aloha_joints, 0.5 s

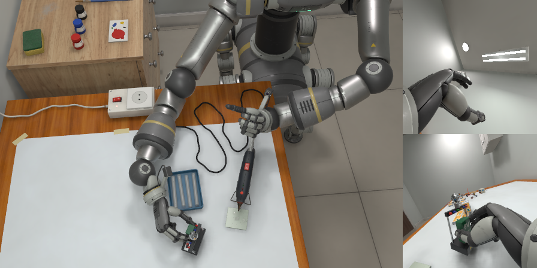R joints 88 38 -14 42 104 -49 -11, 895 -399 59, 37 80 -48, 93 -32 17, 16, tips 28 25 103, 19 57 106, 4 52 105, -9 36 47, -18 35 43. L joints 123 -5 -110 80 114 79 45, 680 -256 284, 0 -82 57, -82 -33 -47, 62, tips 13 -2 104, 20 -77 105, 6 -77 105, -8 -34 56, -18 -32 50. Torso joints 81. Camera 1249 -363 1116, -53 2 -85, 7 100 -3
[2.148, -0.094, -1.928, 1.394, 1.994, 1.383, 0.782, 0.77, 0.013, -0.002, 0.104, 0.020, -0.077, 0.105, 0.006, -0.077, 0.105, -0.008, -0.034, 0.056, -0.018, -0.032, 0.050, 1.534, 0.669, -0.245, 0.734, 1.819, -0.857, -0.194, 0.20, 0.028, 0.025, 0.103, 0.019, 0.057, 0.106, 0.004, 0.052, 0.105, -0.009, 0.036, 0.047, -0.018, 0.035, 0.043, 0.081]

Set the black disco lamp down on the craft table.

[2.148, -0.094, -1.928, 1.395, 1.994, 1.383, 0.782, 0.77, 0.013, -0.002, 0.104, 0.020, -0.077, 0.105, 0.006, -0.076, 0.105, -0.009, -0.034, 0.056, -0.018, -0.032, 0.050, 1.455, 0.658, -0.187, 0.813, 1.839, -0.797, -0.333, 0.02, 0.021, 0.051, 0.092, 0.017, 0.040, 0.100, 0.005, 0.042, 0.100, -0.009, 0.036, 0.047, -0.018, 0.035, 0.043, 0.081]
